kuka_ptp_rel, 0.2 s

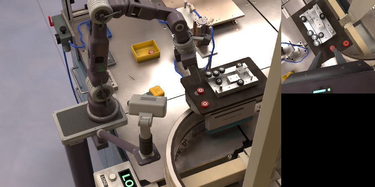R joints -1 2 -9 112 -3 50 13, 442 -107 260, 27 -9 -96, -34 -94 -1, 43. Camera -138 -1146 1457, 22 64 -74, 93 -37 -4

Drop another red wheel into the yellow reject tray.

PTP_REL {A1 1.08, A2 1.39, A3 -0.89, A4 1.43, A5 0.68, A6 -3.11, A7 -2.02}
